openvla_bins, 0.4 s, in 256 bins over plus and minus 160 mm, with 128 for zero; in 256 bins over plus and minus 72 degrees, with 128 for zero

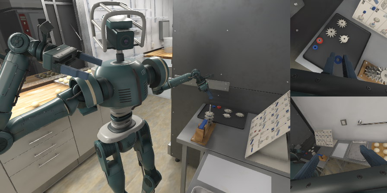R -165 -88 519, 95 32 8, -9 49 -87, 110. L 488 -1 1239, 60 78 18, -25 41 -88, 21. Base. Camera 677, -5 -91 -41

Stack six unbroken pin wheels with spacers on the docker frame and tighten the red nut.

128 128 128 128 128 128 255 104 127 64 129 153 139 0 128 128 128
